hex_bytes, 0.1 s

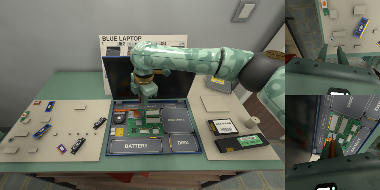R 3 401 333, -1 100 0, 51 0 -86, 16. L -535 426 205, 0 100 0, 96 0 -28, 32. Base. Head -1 47. Camera 508, 0 74 68, 100 0 0

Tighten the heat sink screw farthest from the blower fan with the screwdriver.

8027F97FB7FC7FE58BE7F800800800800800800B6A800800800800800
